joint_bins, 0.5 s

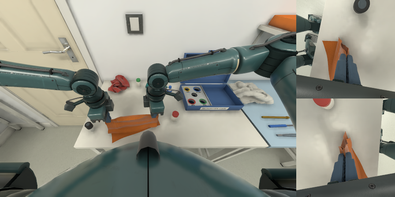R joints 99 21 -105 112 94 -75 -7, 360 -25 99, -1 1 -100, -99 -12 1, 3. L joints 110 49 -119 130 91 -71 -6, 336 178 97, 0 0 -100, 99 11 0, 2. Torso joints 343. Base. Head 0 48. Camera 108 0 489, 67 0 -74, 0 -100 0

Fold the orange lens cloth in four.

147 140 147 150 150 112 153 1 148 129 150 132 160 107 110 3 128 128 128 128 128 128
